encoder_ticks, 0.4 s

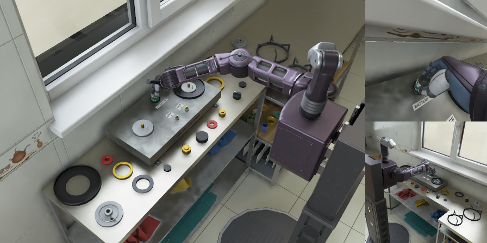R joints 89 5 -105 55 55 -71 119, 687 -15 107, 27 22 -94, 64 -77 1, 26, tips 11 19 104, 20 57 105, 5 58 105, -8 36 47, -18 35 42. Torso joints 615. Base. Camera -133 854 1232, 41 -53 -74, -79 -61 0
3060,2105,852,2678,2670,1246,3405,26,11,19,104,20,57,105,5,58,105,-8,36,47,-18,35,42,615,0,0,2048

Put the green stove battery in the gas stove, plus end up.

3047,2104,849,2674,2659,1253,3413,11,13,37,99,19,51,103,5,48,101,-8,36,47,-18,35,43,615,0,0,2048
